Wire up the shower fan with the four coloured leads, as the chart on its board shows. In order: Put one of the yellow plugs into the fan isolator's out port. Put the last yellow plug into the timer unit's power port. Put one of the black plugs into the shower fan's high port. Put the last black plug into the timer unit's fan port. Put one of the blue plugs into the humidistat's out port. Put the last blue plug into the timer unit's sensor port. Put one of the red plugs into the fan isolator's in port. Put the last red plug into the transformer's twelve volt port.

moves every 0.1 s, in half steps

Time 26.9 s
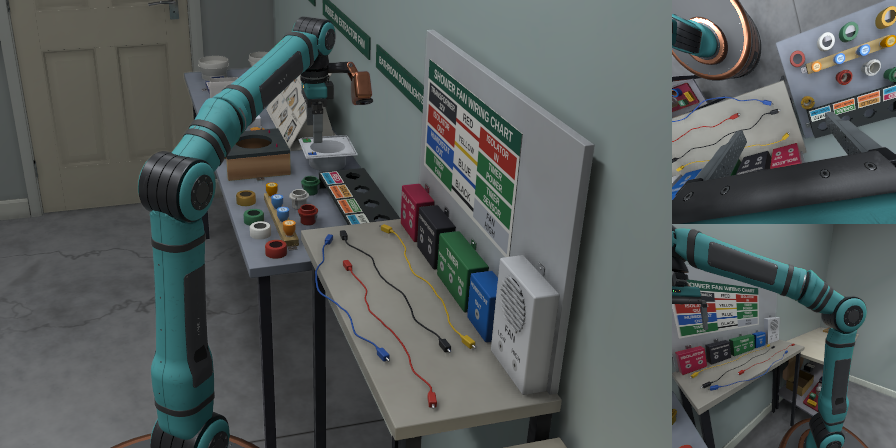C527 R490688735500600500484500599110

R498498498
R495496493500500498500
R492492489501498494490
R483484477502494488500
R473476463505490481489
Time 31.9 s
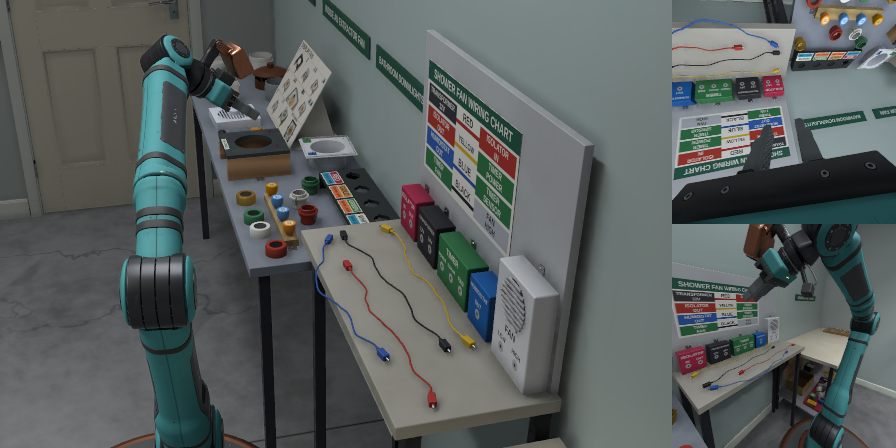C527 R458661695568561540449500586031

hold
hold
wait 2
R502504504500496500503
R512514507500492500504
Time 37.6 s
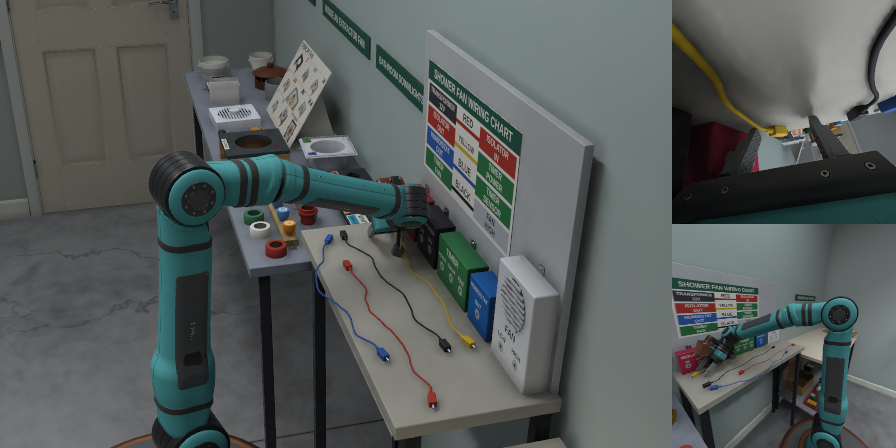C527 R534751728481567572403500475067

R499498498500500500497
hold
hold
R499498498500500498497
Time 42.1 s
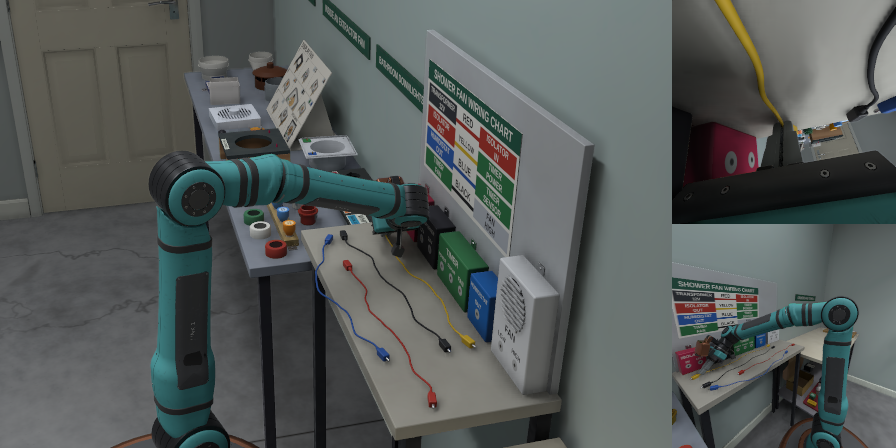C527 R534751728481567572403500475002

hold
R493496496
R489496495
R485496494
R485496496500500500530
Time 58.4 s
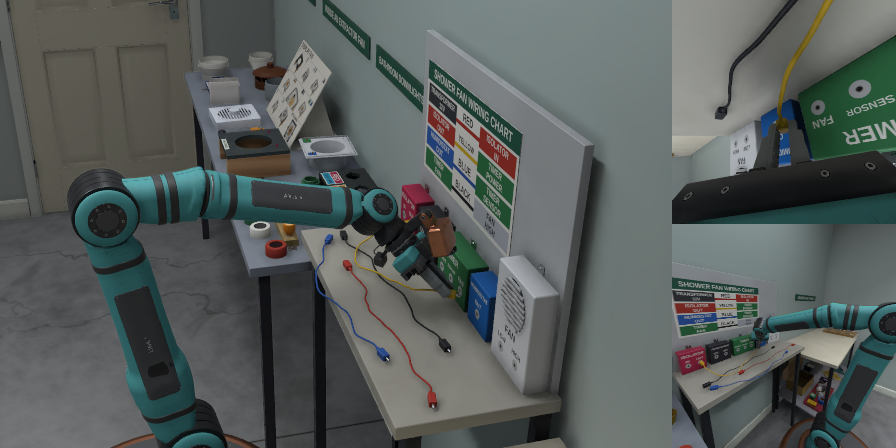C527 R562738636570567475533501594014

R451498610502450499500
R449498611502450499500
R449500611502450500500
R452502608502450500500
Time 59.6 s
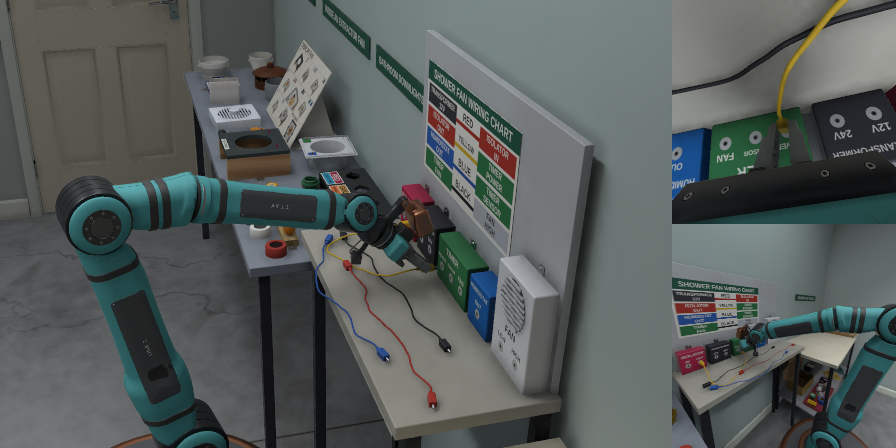C527 R555743670572567519475500597014

hold
hold
R502498500500500498500
R508500502501500496500
R515500504
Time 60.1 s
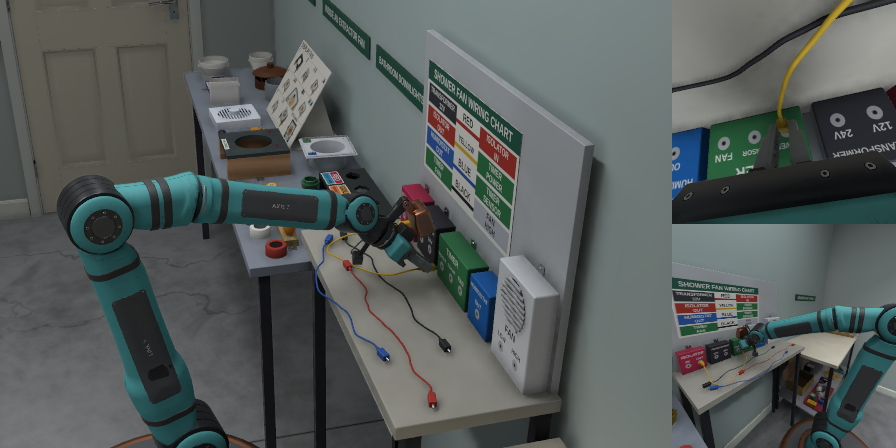C527 R556743670573566519475500597014

R519500505
R521500505
R521500505
R523500506
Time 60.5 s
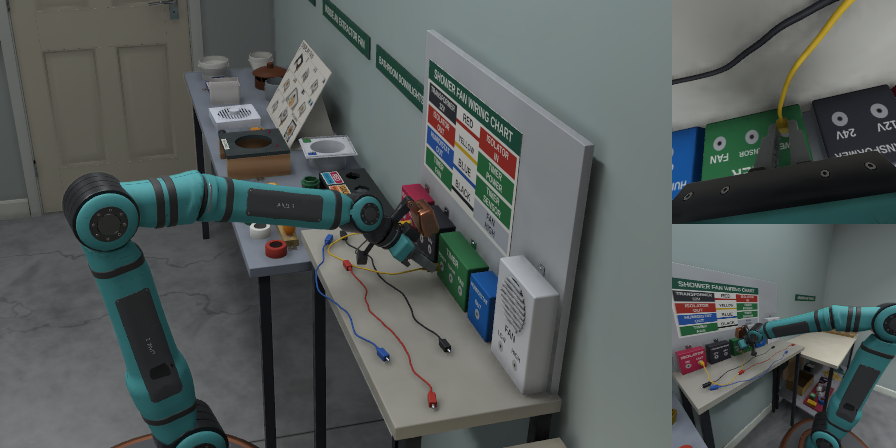C527 R558743671572566519475500597014

R527500507
R529502507
R533502508
R533504508
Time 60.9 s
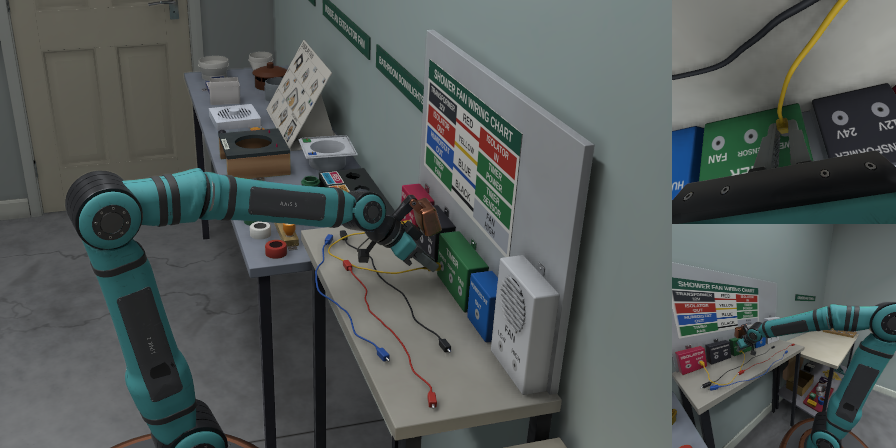C527 R559743671571568518475500597014

R535504509
hold
hold
hold
R514502503
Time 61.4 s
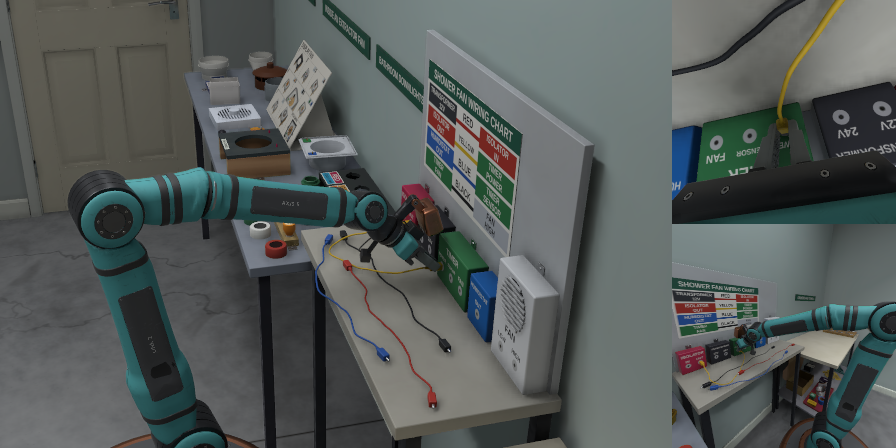C527 R560743671571568518475500597014

R500500500
R496500499
R494498499
hold
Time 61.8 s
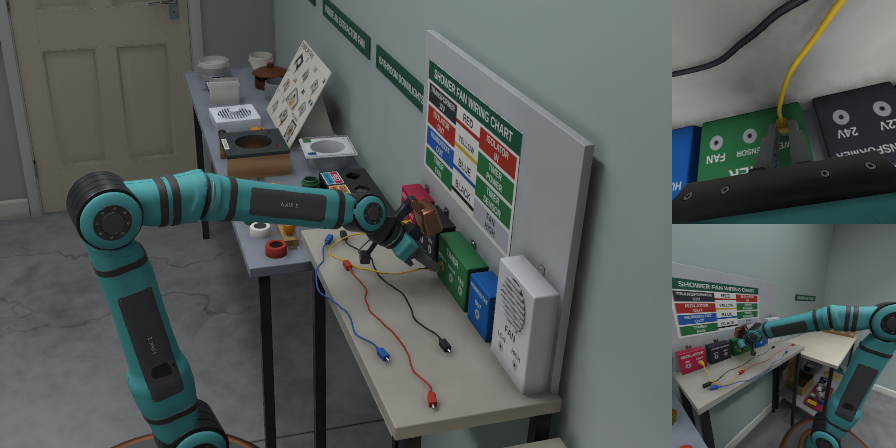C527 R560743671573566519475500597014

hold
hold
R496498499501500498518
hold
hold
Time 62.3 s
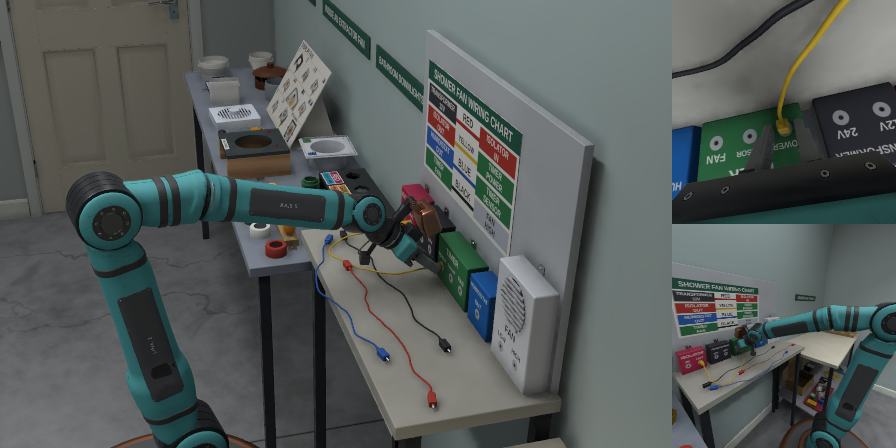C527 R560743671573566519474500597032

hold
R497496495500504500500
R494492490500508500500
R488484482500516500500
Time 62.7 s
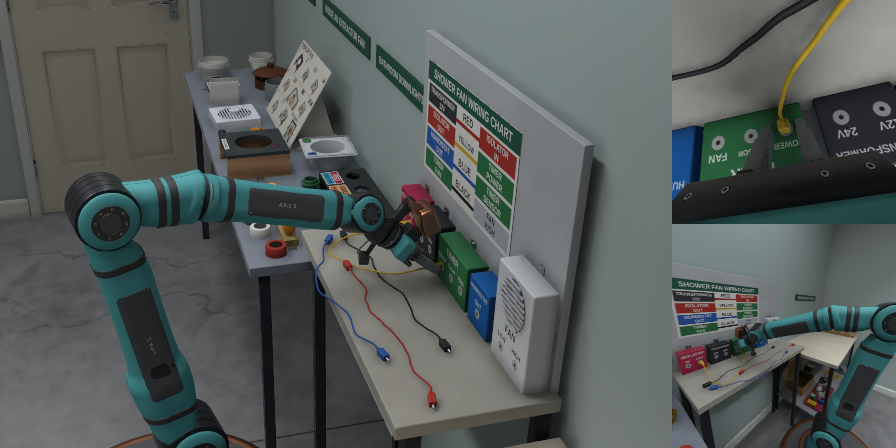C527 R559743671573565518476500597032

R482476471500528500500
R481472457500538500500
R484472444500546500500
R490478434500550500500
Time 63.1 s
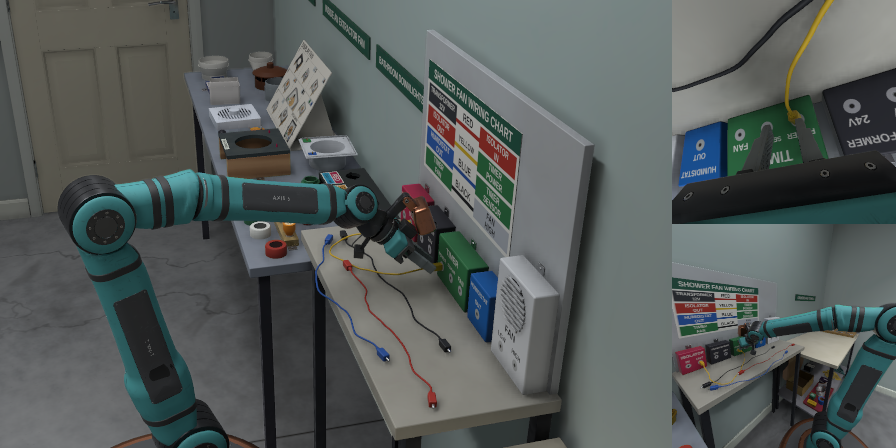C527 R557739665575566505494500600032

R494486430500550500500
R497492426498550500500
R498496424498550500500
R499498423498552500500
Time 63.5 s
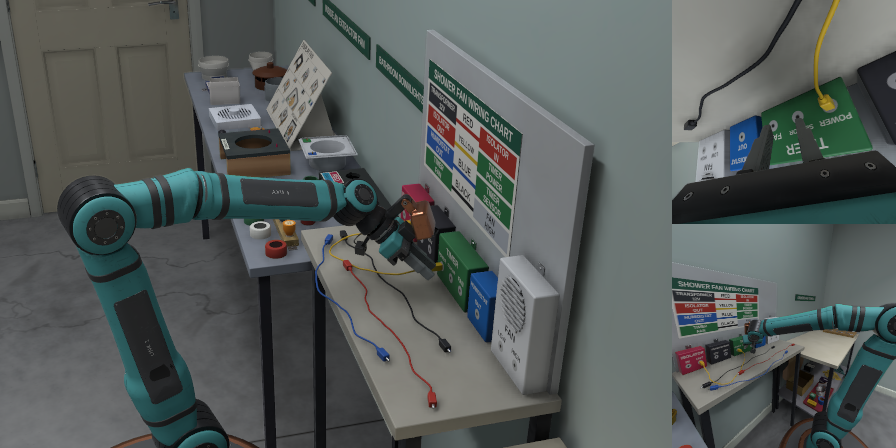C527 R556738654574566484521500598032

R498498425500552500500
R497500426501552502500
R496500427501550502500
R496498425498550501500
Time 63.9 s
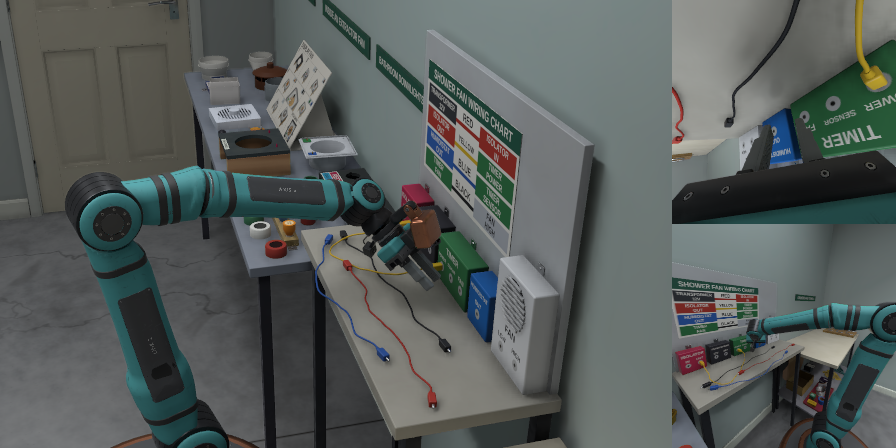C527 R556738643567566467545499589032

R496498425498550501500
R495498425498552501500
R495500426500552503500
R494500429498552501500
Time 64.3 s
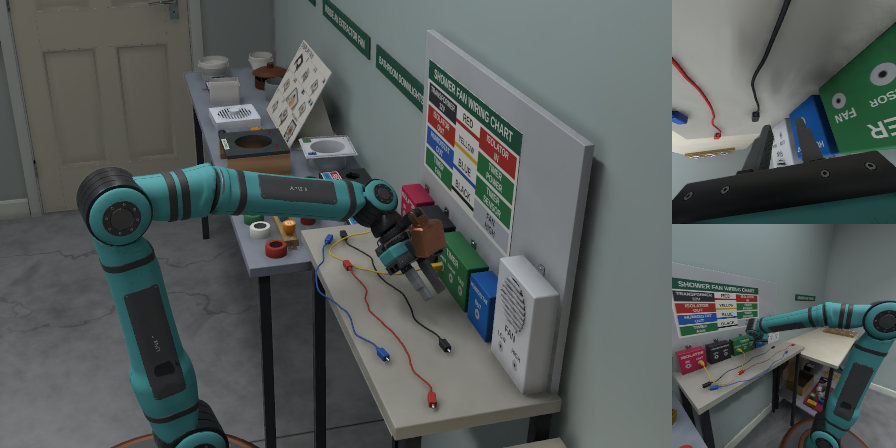C527 R556738630553566448570500571032

R493498431500550500500
R493500435500546500500
R493498442500540500500
R495498456499530502500
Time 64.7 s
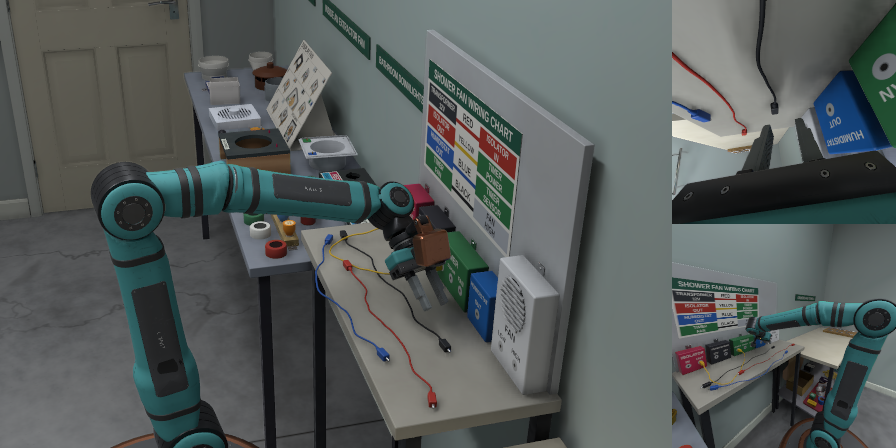C527 R555738619538567436586499551032

R497500470499522502500
R496498482499514502500
hold
R498498495
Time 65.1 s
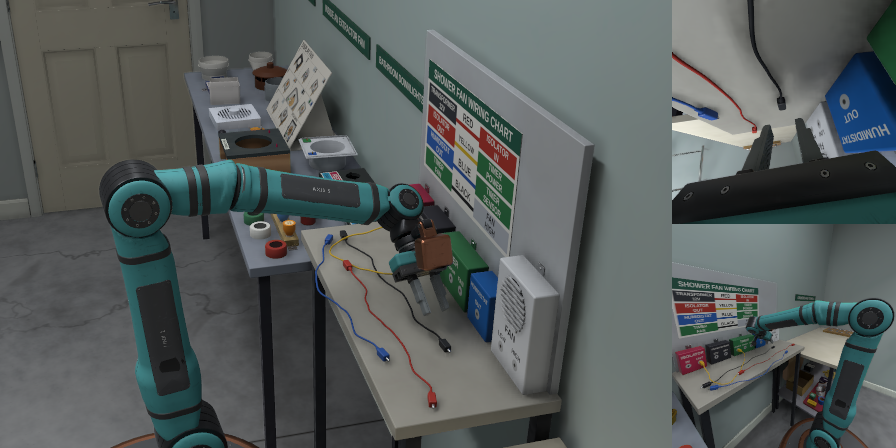C527 R555738615531567432591500542032

hold
hold
hold
R501504492501502498500
R506512483501506498500
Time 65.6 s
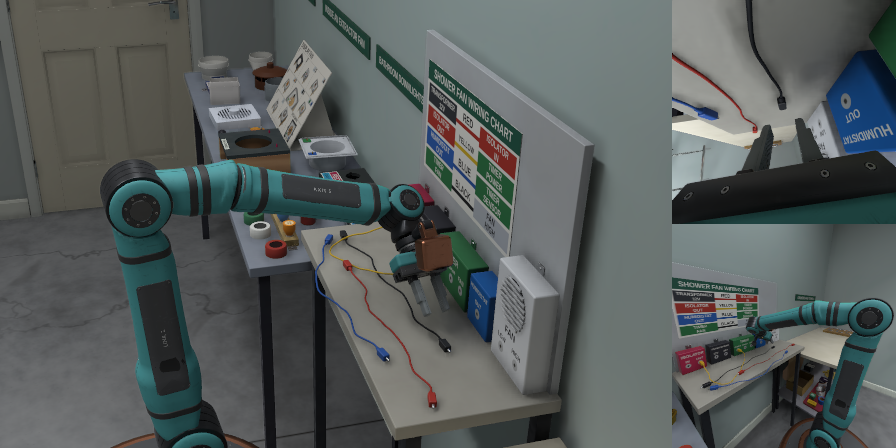C527 R555738614530567432591500541032

R513526466500512500500
R518540458500514500500
R518552458500514500500
R513554466500510500500
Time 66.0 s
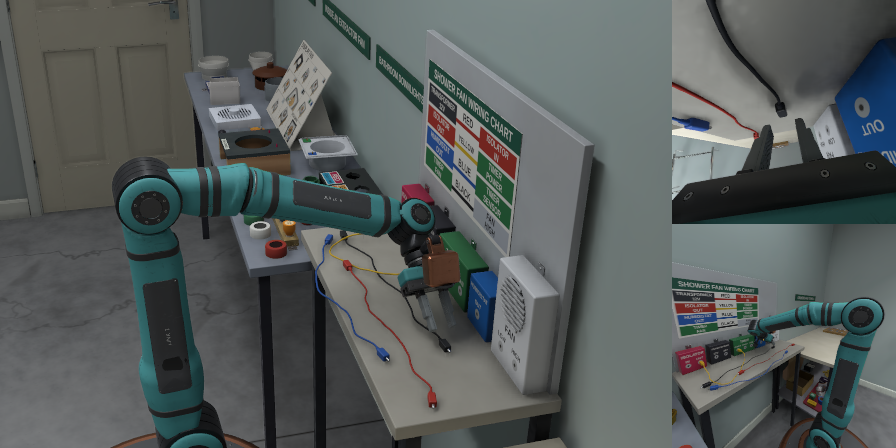C527 R558744609526567430594500535032

R506546479
R502534488
R500518494
hold
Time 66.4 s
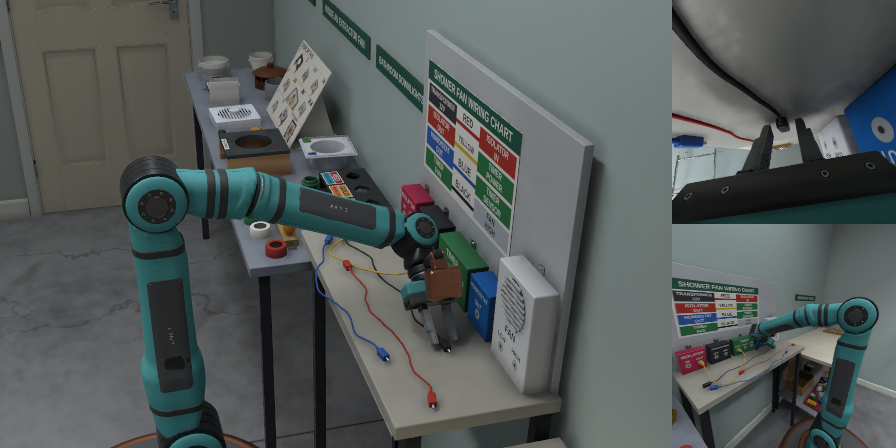C527 R559751606524567430595500533032

hold
R498498499500500500468
hold
hold
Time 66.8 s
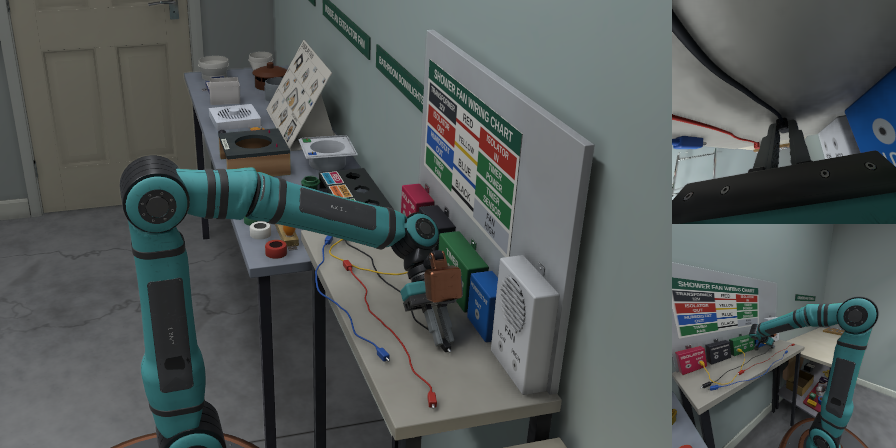C527 R559751606524567430595500533014

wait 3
R501490498500496500500
R501478496500492500500
R506456489500482500500
R510438484501472498500
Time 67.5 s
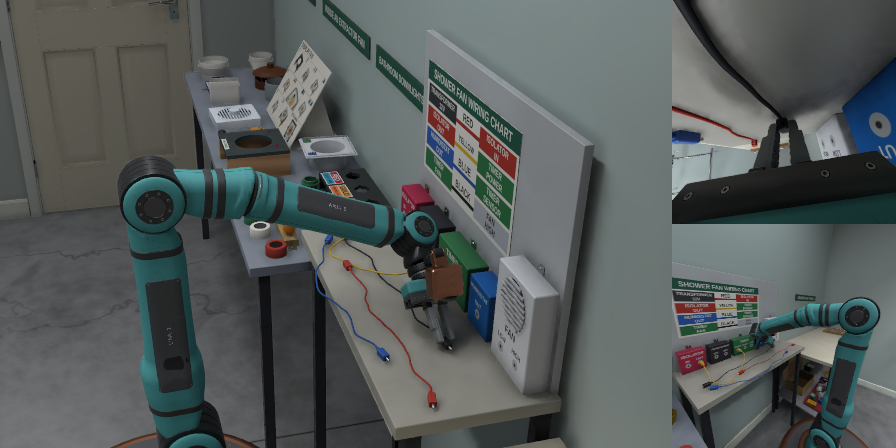C527 R559749606526567431593501536014

R516434476501462498500
R518440469501454498500
R521458463501450498500
R520476461500450500500
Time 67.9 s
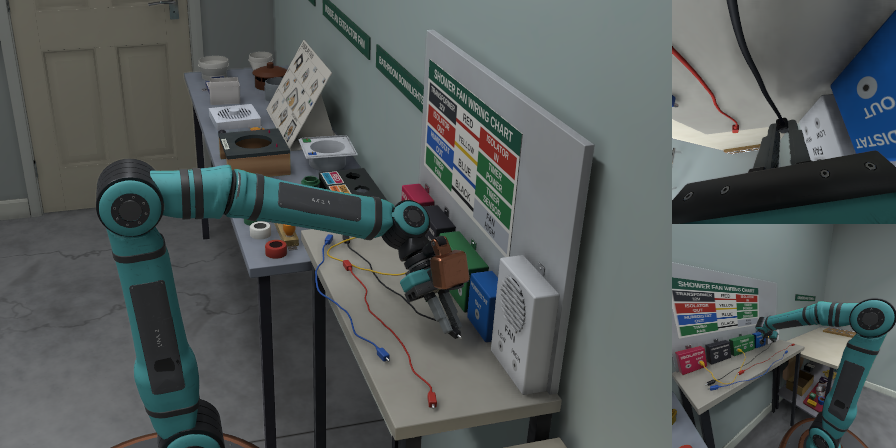C527 R562739601542567439583500556014

R520488460498450499500
R518494458498450499500
R516496458500448497500
R516498459501448499500
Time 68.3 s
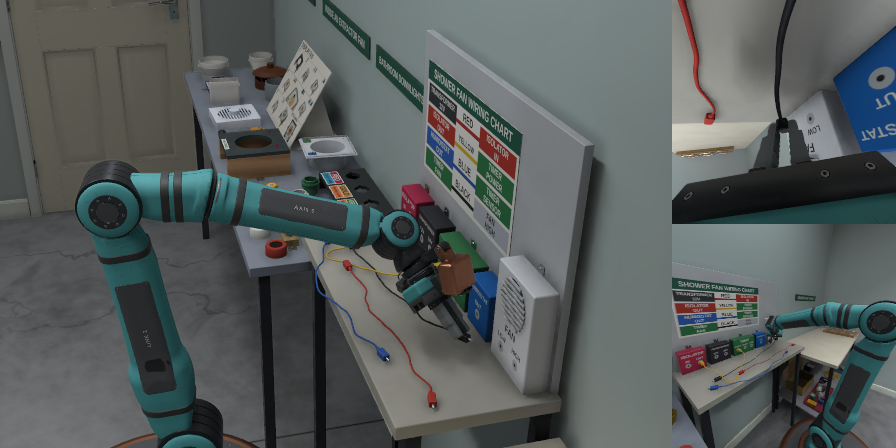C527 R566738595557567453564501577014

R517498460502448499500
R516500460500450500500
R516498460499452498500
R514496461499454498500
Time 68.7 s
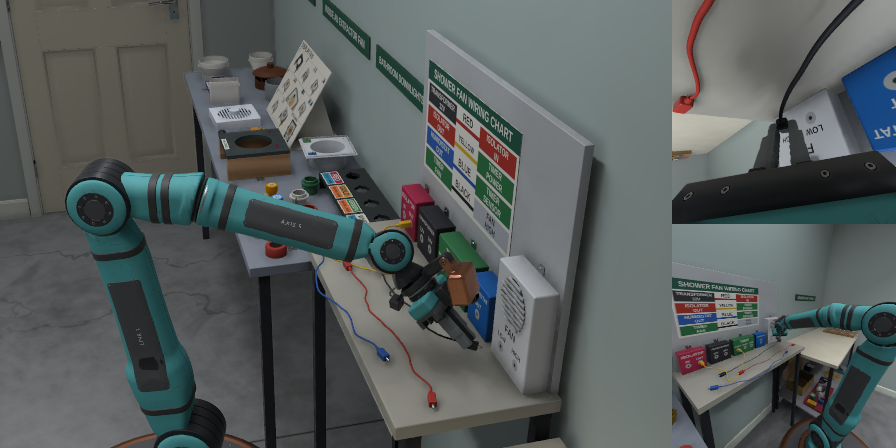C527 R568738588568568471539500592014

R513496464499456498500
R511496464499458498500
R511496466499458498500
R510496465500456500500
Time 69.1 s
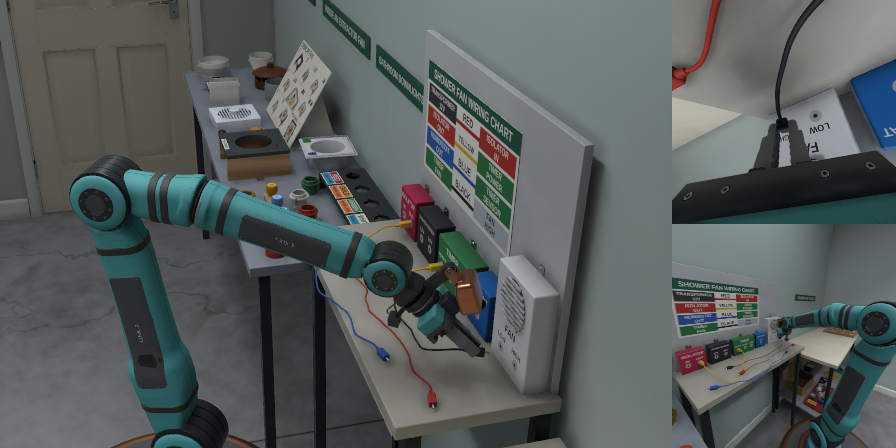C527 R570738583573567486519500598014

R515500467500454500500
R519508470500452500500
R525514475500454498500
R530518483500458498500
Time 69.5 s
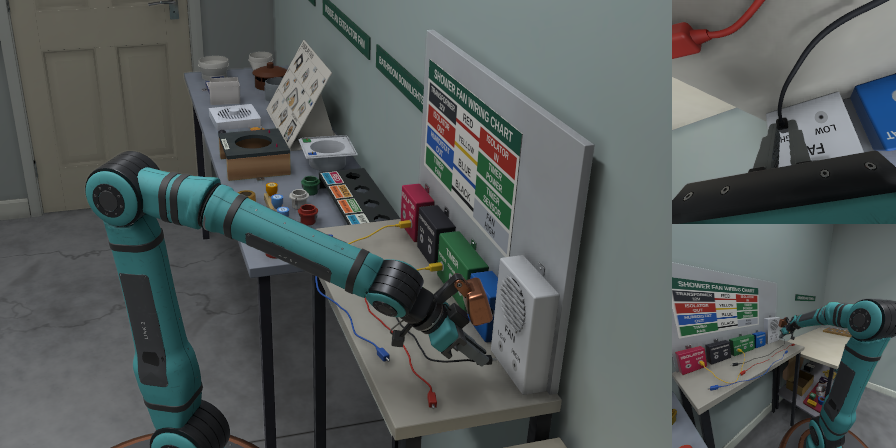C527 R574740577573568507491500600014

R531520491500466498500
R529516498500478498500
R522508502500488498500
R514502503
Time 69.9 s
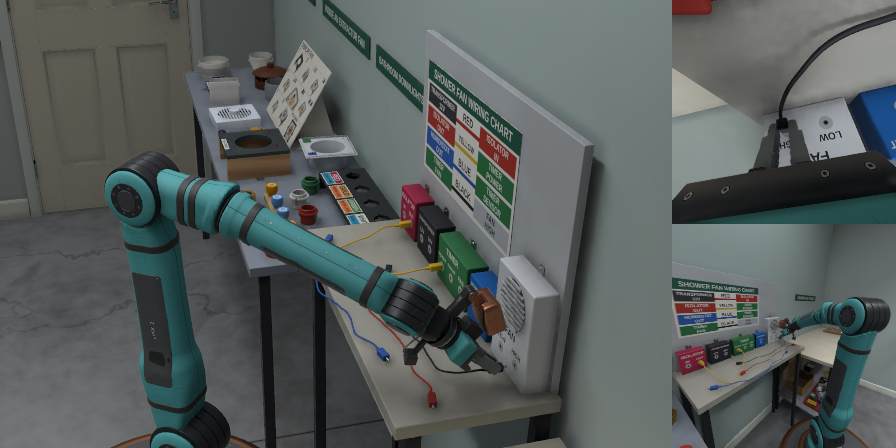C527 R579743576572567518476500597014

R505500503500498500500
hold
hold
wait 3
R499498504
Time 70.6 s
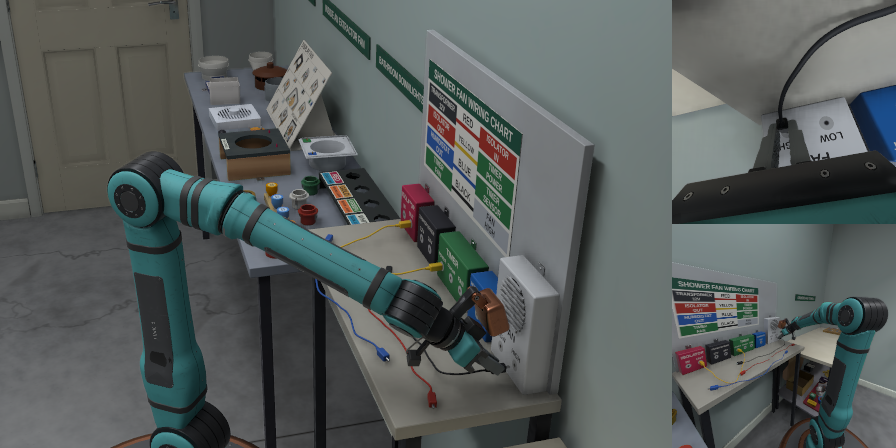C527 R580743576572567519475500597014

hold
hold
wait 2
R502496500500500498500
R506494501501500496500
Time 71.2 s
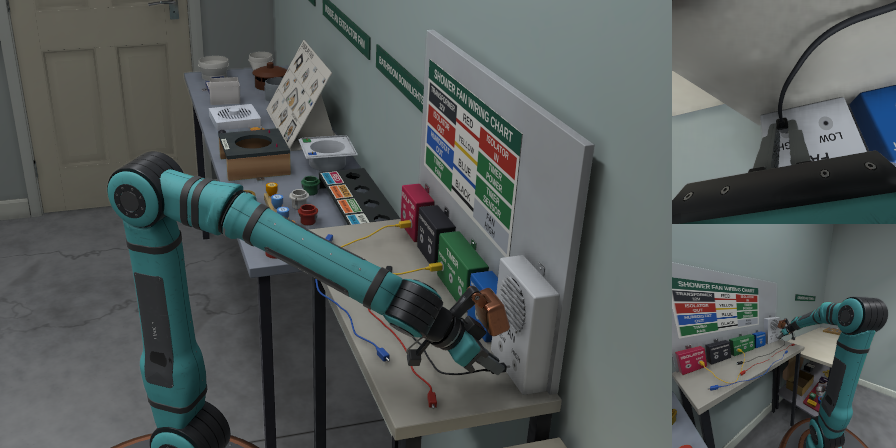C527 R580743577572567519475500597014

R512496503
R515496506
R519498507
R521500507
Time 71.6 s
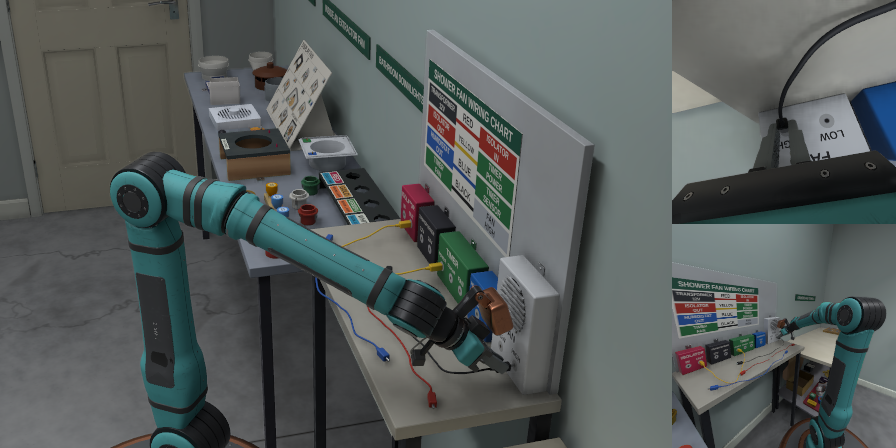C527 R582743577573566519475500597014

R523500508
R527500509
R529500507
R531502508
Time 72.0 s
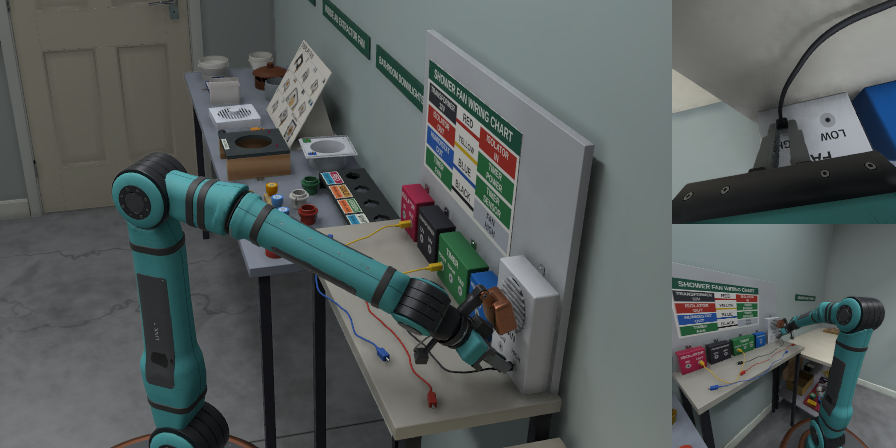C527 R583743577572567519475500597014

R533502508
R533502508
hold
hold
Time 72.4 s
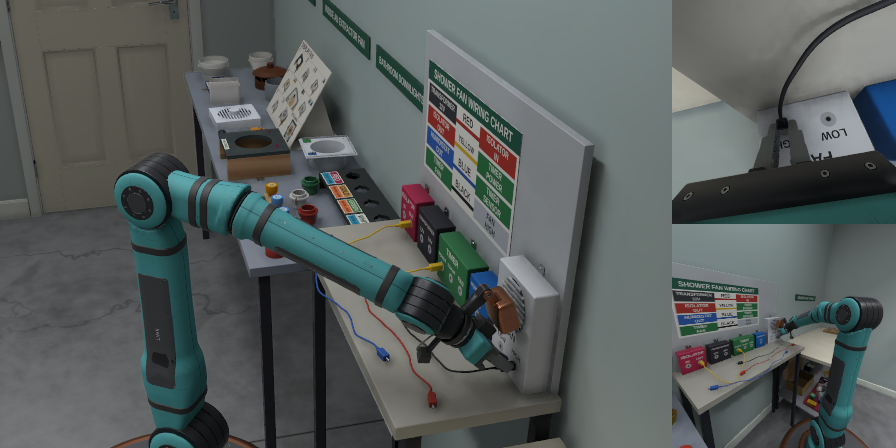C527 R584743578571568519475500597014

hold
R511500505
R499498502
R496498501
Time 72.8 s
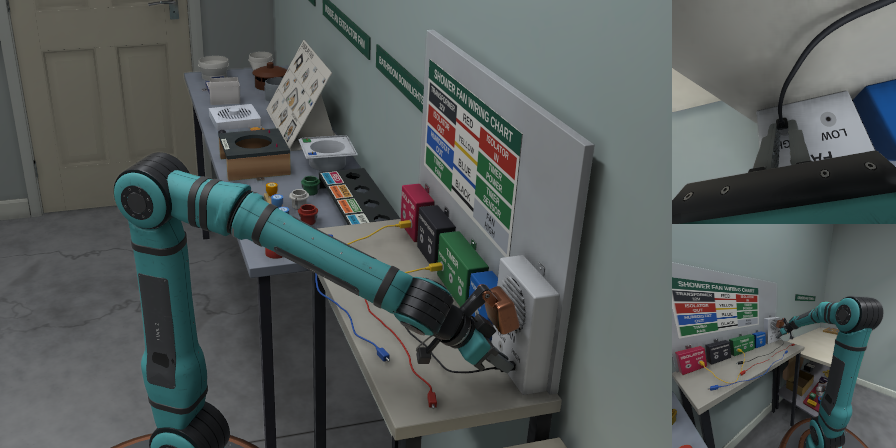C527 R584743578572567519475500597014

R496498501
R496498501
hold
hold
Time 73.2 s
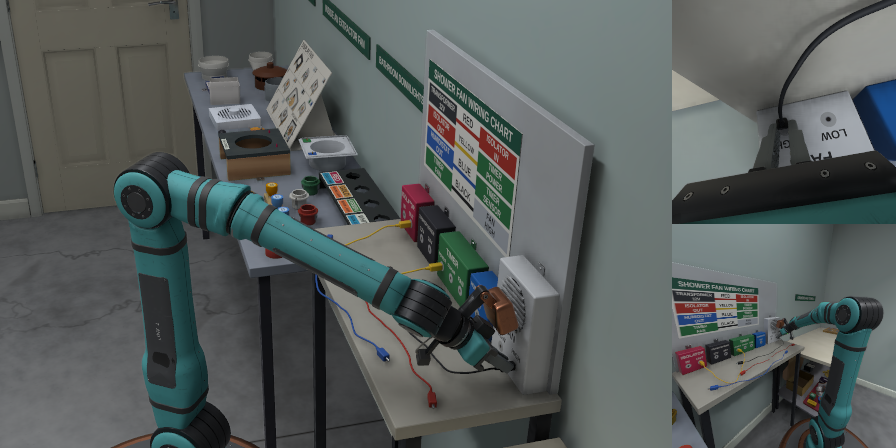C527 R584743578573566519475500597014

R496496501500500500518
hold
hold
hold
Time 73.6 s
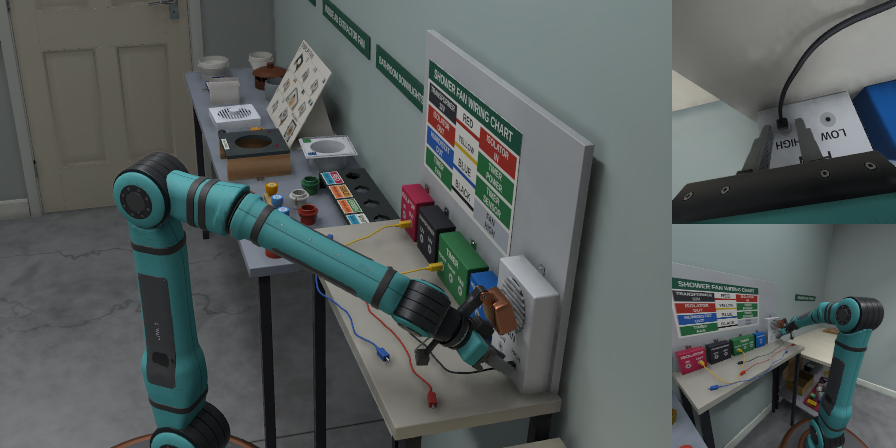C527 R584743577573566519475500597032

R495496503500498500500
R490492506501492498500
R480484513501484498500
R469474523501472498500
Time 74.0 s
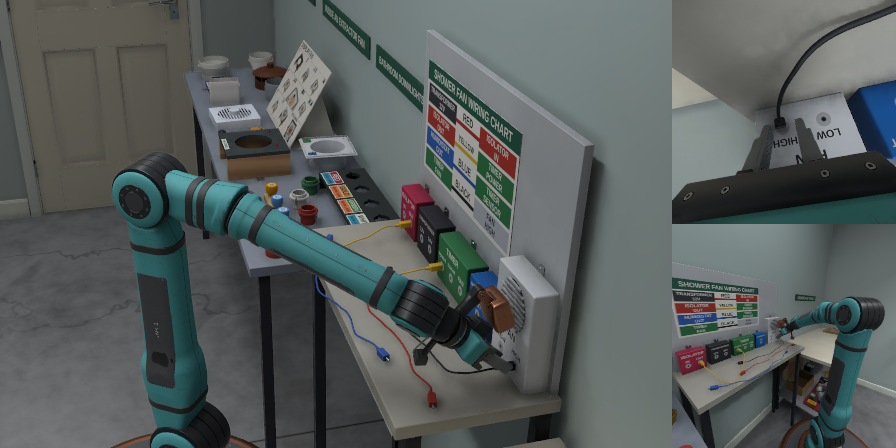C527 R583742578572565522472500596032

R458470538500462500500
R450472555500454500500
R446478575499450502500
R444484591500448500500
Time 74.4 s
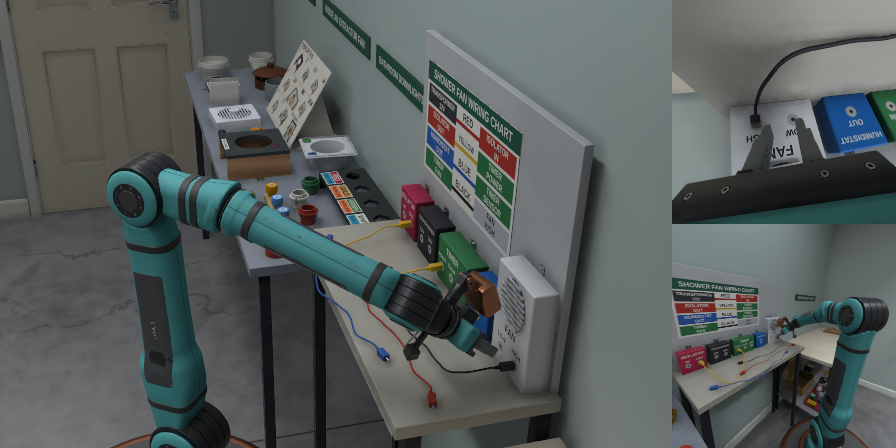C527 R576738585566566537451500587032

R442488598500446500500
R442492603500446500500
R440492603500448500500
R440492602500448503500
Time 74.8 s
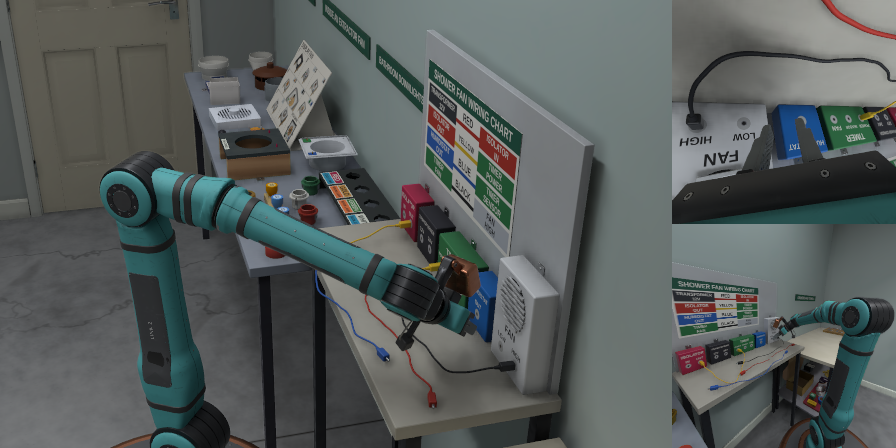C527 R566737603551566556426501567032

R440492602501448501500
R439492601501446502500
R439492601500446500500
R438492602500446500500
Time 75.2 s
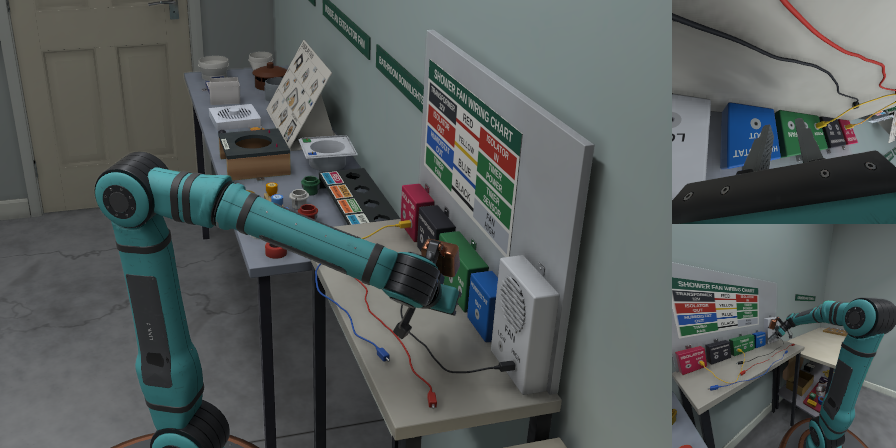C527 R556736619532566568409501542032

R439492599500448500500
R438492598501448502500
R438492597501448502500
R439492597501448502500
